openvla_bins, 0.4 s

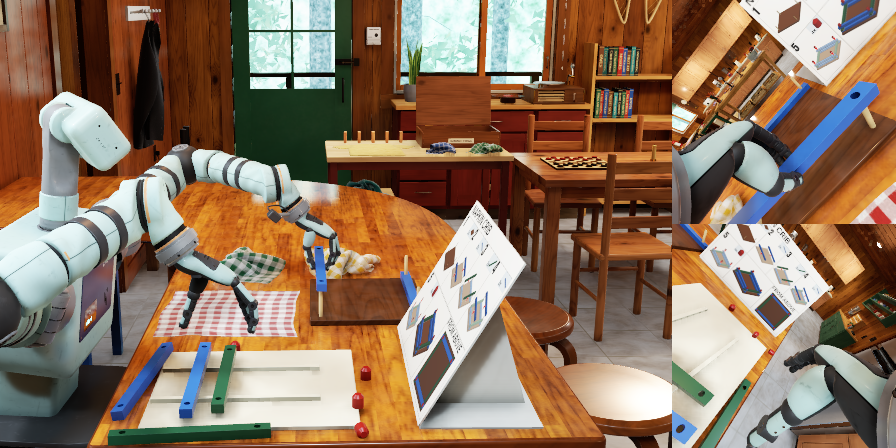R -172 145 1250, -1 97 23, 100 2 -3, 81, tips 13 -10 103, 18 89 104, 3 90 105. L -32 88 1846, 0 97 25, -100 0 -1, 15, tips 13 -23 105, 18 -51 106, 4 -51 105. Base. Camera 1626, 0 -97 -24

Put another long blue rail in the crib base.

128 128 128 128 128 128 255 128 128 128 128 128 128 128 128 128 128 134 130 128 128 128 0 128 128 128 128 128 128 128 128 128 128 128 128
